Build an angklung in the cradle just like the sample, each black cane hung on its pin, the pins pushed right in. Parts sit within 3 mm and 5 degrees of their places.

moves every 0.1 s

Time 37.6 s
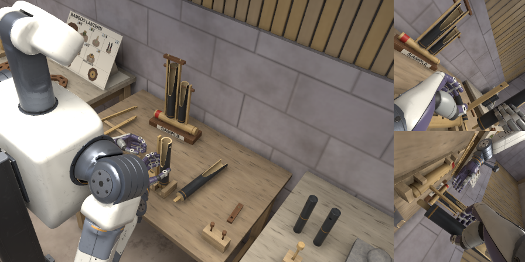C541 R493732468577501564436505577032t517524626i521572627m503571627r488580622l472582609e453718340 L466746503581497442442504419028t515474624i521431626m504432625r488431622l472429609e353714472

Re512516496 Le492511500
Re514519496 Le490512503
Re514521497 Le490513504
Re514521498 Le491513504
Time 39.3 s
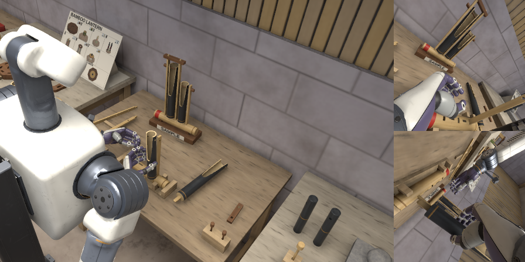C541 R480732474577500564436509576032t517524626i521572627m503571627r488580622l472582609e448730345 L460748513587513452453492412015t516466623i521437624m504434625r488434622l472431609e338712481

R472502529498499498500e492507528 L481503529498489517500t499509502i500496501m500499501
R488505532499500498500e513513533 L482503529498489517500
R503506532e527515533 L482504529499489518500
R511507528e533514530 L481504530499489518500i500497501e497456533
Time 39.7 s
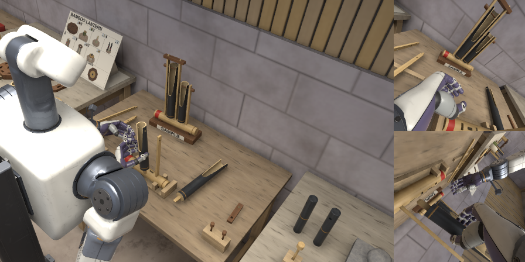C541 R471733487577498564437513576032t517524626i521572627m503571627r488580622l472582609e449734357 L452751527587536467472480406021t515470624i521435625m504434625r488434622l472431609e334697493

R513506522e534512524 L480504530498490518500t500502501e501459530
R511504516e530508518 L480504529498490518500e504463526
R506502509e519504510 L480504529498489518500e507468522
Re509502504 L481504529498489518500
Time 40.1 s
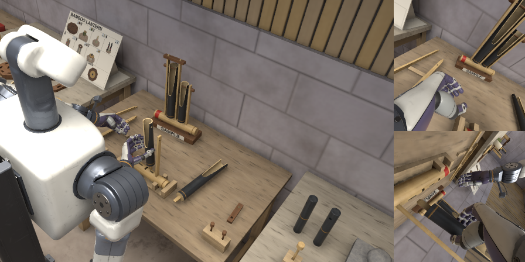C541 R475735494577498564436513576032t517524626i521572627m503571627r488580622l472582609e460737364 L446753538581553477489474404023t515472624i521434625m504434625r488434622l472431609e335682503

L481504529498489518500
L481504529498490518500
L482504529498490518500
L483505529498490518500
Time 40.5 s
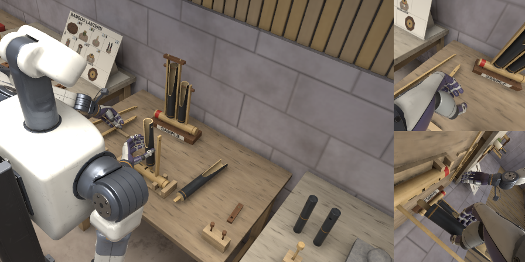C541 R476735494577498564436513576032t517524626i521572627m503571627r488580622l472582609e461737364 L438755550569571487510473404023t515472625i521434625m504434625r488434622l472431609e339676508

L483505529498489518500
L483505530498489518500
L483504530498489518500
L483505530498489518500
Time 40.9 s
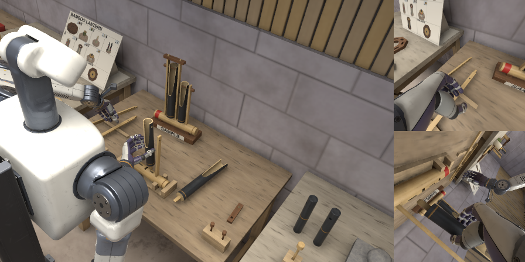C541 R476735494577498564436513576032t517524626i521572627m503571627r488580622l472582609e461737364 L430758564549587495532476408023t515472625i521434625m504434625r488434622l472431609e346676512

L483505530499489518500e526501513
L483505530499489518500
L483505531499489518500
L483506531498489518500
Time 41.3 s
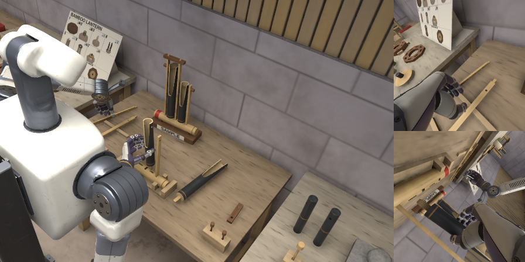C541 R476735494576498564436513576032t517524626i521572627m503571627r488580622l472582609e461737364 L423760576527596499550485415023t515472625i521434625m504434625r488434622l472431609e356677516

L484506530498490518500
L484506529498490517500
L487504524499492514500
L490503517500494510500
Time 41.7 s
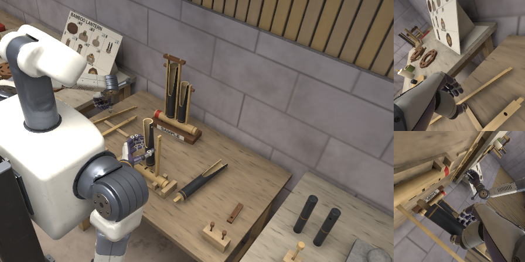C541 R476735494577498564436513576032t517524626i521572627m503571627r488580622l472582609e461737364 L416762588505600499563496423023t515472625i521434625m504434625r488434622l472431609e371680519

L495501509500497506500
hold
L500500500
hold
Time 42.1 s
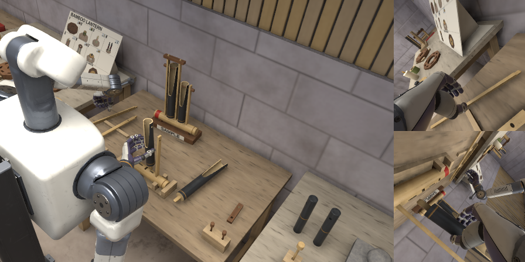C541 R476735494576498564436513576032t517524626i521572627m503571627r488580622l472582609e461737364 L415763590500600499565499424023t515472625i521434625m504434625r488434622l472431609e375681519

hold
R501505500
R502509499e504501498
R502511499
R502509499
